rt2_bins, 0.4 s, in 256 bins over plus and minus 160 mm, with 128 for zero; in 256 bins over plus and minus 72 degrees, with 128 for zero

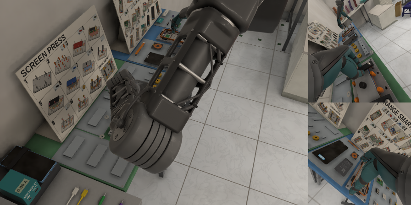R 158 -339 91, 0 0 -100, 100 0 0, 96, tips 15 -12 123, 21 106 124, 4 106 125, -13 107 122. L 256 118 51, 2 -2 -100, 16 99 -2, 5, tips 15 -32 124, 16 -60 126, 7 -46 62, -10 -43 56. Base. Camera 83 781 801, 13 -67 -73, -98 -21 2

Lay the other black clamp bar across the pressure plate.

0 128 128 128 128 128 128 0 128 128 128 128 128 128 128 128 128 128 128 128 129 130 128 128 128 128 255 128 128 128 128 128 128 128 128 128 128 128 128 128 128 128
